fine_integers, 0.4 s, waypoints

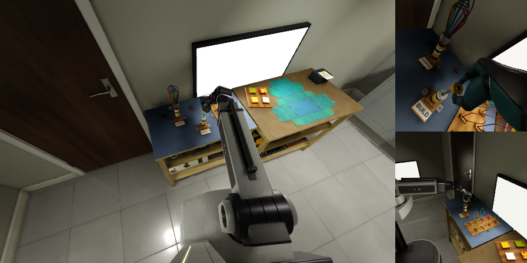R 646 72 192, 0 0 -100, 87 50 0, 7, tips 15 26 122, 15 65 122, 7 32 71, -8 28 65, -16 31 56. Base. Camera 23 166 892, 55 -4 -84, -8 -100 0
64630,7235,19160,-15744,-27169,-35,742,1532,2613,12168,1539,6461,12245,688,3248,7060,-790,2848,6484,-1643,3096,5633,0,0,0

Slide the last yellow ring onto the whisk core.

63872,7671,18571,-15654,-27126,-41,0,1618,4268,11682,1745,4930,11851,680,3171,7109,-811,2856,6309,-1582,3103,5716,2,-11,0
